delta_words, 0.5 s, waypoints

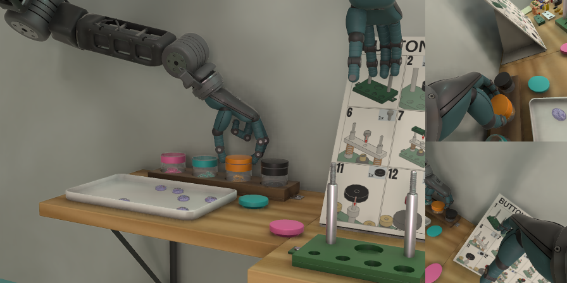R 229 61 953, 0 100 0, 50 0 86, 96, tips 15 -12 123, 21 106 124, 4 106 125, -13 107 122. L 51 244 1222, -1 100 0, -100 -1 -1, 44, tips 16 -17 124, 25 -77 125, 6 -76 125, -10 -43 56. Camera 312, 0 17 98, 100 0 0

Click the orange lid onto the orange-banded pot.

R right 0 tipaway 0 L right 1 up 7 near 1 tipaway 0 close 15t505458485i497522495m500519494r500500500
